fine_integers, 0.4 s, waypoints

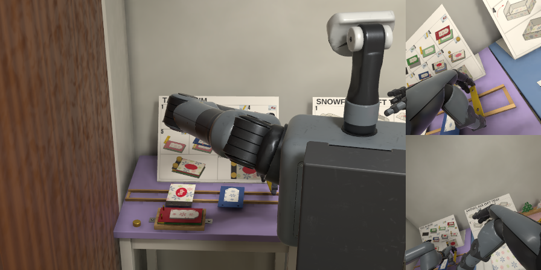R 490 -93 1213, 12 86 -50, 99 -15 -1, 96, tips 17 -13 122, 29 106 123, 6 107 125, -18 107 121. L 605 235 864, 1 -1 -100, -91 -40 -1, 71, tips 16 -5 124, 28 -95 125, 6 -88 125, -13 -42 57. Base. Camera -1015 39 1787, 88 23 -42, 25 -97 -1
48971,-9293,121286,-17216,-14786,-9832,9600,1684,-1270,12194,2906,10597,12349,560,10701,12461,-1797,10680,12108,60472,23489,86368,-26309,17130,-248,7073,1645,-474,12367,2803,-9547,12482,560,-8848,12474,-1347,-4201,5687,0,0,0

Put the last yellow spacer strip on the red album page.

48981,-9231,121280,-17221,-14785,-9830,9600,1682,-1267,12195,2905,10593,12351,560,10697,12462,-1797,10676,12109,57144,28759,86414,-29518,10538,-146,5468,1745,-1351,12426,2699,-8615,12532,560,-8601,12373,-1340,-4234,5640,2,0,-1
